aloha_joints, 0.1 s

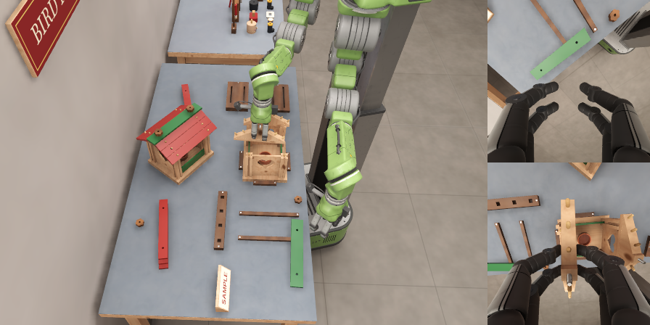R joints -56 -4 76 34 128 137 -68, 343 183 241, 0 -2 -100, -32 -95 2, 14, tips 18 -14 146, 18 16 146, -18 15 146, -18 -15 146. L joints 67 -27 85 46 47 -130 14, 233 561 203, 0 1 -100, -82 -57 -1, 31, tips 18 24 146, 18 -24 146, -18 -24 146, -18 24 146. Torso joints 839. Base. Camera 629 1081 1254, -16 -60 -78, -97 23 1
[1.172, -0.474, 1.488, 0.799, 0.819, -2.267, 0.249, 0.25, 0.018, 0.024, 0.146, 0.018, -0.024, 0.146, -0.018, -0.024, 0.146, -0.018, 0.024, 0.146, -0.972, -0.068, 1.327, 0.601, 2.231, 2.384, -1.179, 0.11, 0.018, -0.014, 0.146, 0.018, 0.016, 0.146, -0.018, 0.015, 0.146, -0.018, -0.015, 0.146, 0.839, 0.000, 0.000, 0.000]

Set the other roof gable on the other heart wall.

[1.170, -0.475, 1.489, 0.799, 0.820, -2.268, 0.251, 0.25, 0.018, 0.024, 0.146, 0.018, -0.024, 0.146, -0.018, -0.024, 0.146, -0.018, 0.024, 0.146, -1.018, -0.047, 1.212, 0.647, 2.313, 2.285, -1.111, 0.00, 0.018, 0.003, 0.138, 0.018, -0.011, 0.134, -0.018, -0.009, 0.134, -0.018, 0.009, 0.134, 0.839, 0.000, 0.000, 0.000]
